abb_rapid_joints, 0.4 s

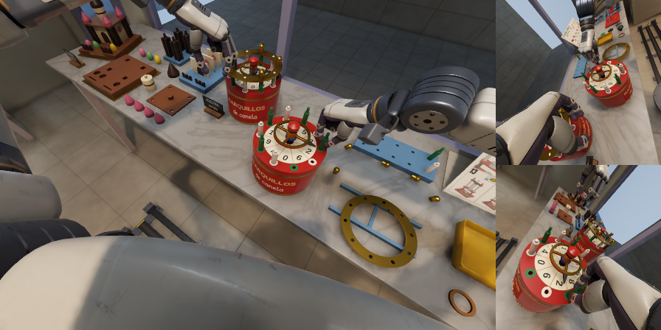R joints 88 53 -85 125 73 -56 27, 474 -85 178, 5 6 -100, 64 76 7, 2, tips 15 35 125, 16 58 126, 7 45 62, -10 42 56, -22 41 51. L joints 112 55 -101 92 126 -68 -42, 546 218 275, 0 1 -100, -26 96 1, 33, tips 15 -22 125, 24 -71 126, 6 -71 125, -10 -40 66, -21 -39 60. Torso joints 632. Camera 117 18 550, 53 14 -84, 26 -97 0
T_ROB_R: MoveAbsJ [87.6,52.6,-84.7,124.7,73.2,-55.9,27.2], vmax, fine, tool0;
T_ROB_R: g_MoveTo 1.6;
T_ROB_R: Set_thumb [15.3,34.7,124.7];
T_ROB_R: Set_index [15.8,57.6,125.7];
T_ROB_R: Set_middle [6.8,45.0,62.4];
T_ROB_R: Set_ring [-10.5,42.4,56.1];
T_ROB_R: Set_little [-21.9,41.4,51.0];
T_ROB_L: MoveAbsJ [112.0,55.3,-100.7,91.9,126.2,-68.4,-41.6], vmax, fine, tool0;
T_ROB_L: g_MoveTo 33.4;
T_ROB_L: Set_thumb [15.0,-22.5,124.6];
T_ROB_L: Set_index [23.5,-71.2,125.7];
T_ROB_L: Set_middle [6.3,-70.6,125.5];
T_ROB_L: Set_ring [-9.6,-40.3,65.8];
T_ROB_L: Set_little [-21.4,-38.6,59.7];
Set_torso [631.9];

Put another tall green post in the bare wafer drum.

T_ROB_R: MoveAbsJ [89.0,52.6,-83.6,124.5,75.5,-57.1,26.6], vmax, fine, tool0;
T_ROB_R: g_MoveTo 8.5;
T_ROB_R: Set_thumb [15.4,28.7,124.8];
T_ROB_R: Set_index [15.1,62.6,126.0];
T_ROB_R: Set_middle [6.8,44.9,62.2];
T_ROB_R: Set_ring [-10.7,42.7,55.9];
T_ROB_R: Set_little [-21.5,41.4,50.9];
T_ROB_L: Set_thumb [14.8,-22.6,124.6];
T_ROB_L: Set_index [23.5,-71.1,125.7];
T_ROB_L: Set_middle [6.4,-70.6,125.5];
T_ROB_L: Set_ring [-9.6,-40.4,65.7];
T_ROB_L: Set_little [-21.0,-39.1,59.3];
